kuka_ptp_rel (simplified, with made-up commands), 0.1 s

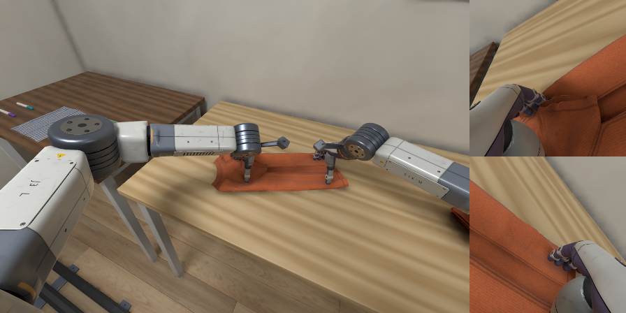R joints 73 48 -79 89 -124 58 -139, 662 -244 17, 0 0 -100, 99 12 0, 96, tips 15 -10 123, 21 104 124, 5 105 125, -13 104 122, -28 102 103. L joints 88 17 -101 85 51 -74 88, 638 22 18, 0 0 -100, -99 -17 0, 91, tips 16 4 125, 21 -102 125, 5 -102 126, -13 -103 122, -28 -101 104. Torso joints 572. Base. Camera 133 8 512, 75 7 -66, 10 -100 0

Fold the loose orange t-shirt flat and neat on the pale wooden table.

R: PTP_REL {A1 -0.02, A2 0.47, A3 -0.11, A4 1.02, A5 -0.03, A6 0.21, A7 -0.14}
R: SET_middle({middle_x 0.4, middle_y -2.0, middle_z -0.1})
L: PTP_REL {A1 -0.04, A2 0.41, A3 0.02, A4 1.23, A5 -0.39, A6 -0.66, A7 0.96}
L: SET_middle({middle_x -1.0, middle_y 0.9, middle_z -0.3})
